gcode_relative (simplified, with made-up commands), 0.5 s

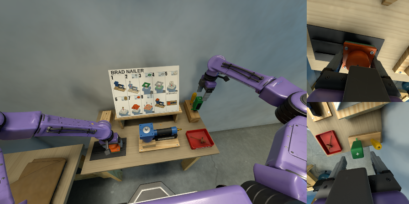R 582 -395 1018, 0 0 -100, 100 -8 0, 75. L 415 207 796, -1 0 -100, 0 -100 0, 80. Base. Camera 130 -11 1470, 68 -9 -72, -14 -99 0

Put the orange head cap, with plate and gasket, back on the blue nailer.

T2 G91 G1 X-0.1 Y-30.7 Z87.6 A0.0 B0.0 C0.0 S69.7
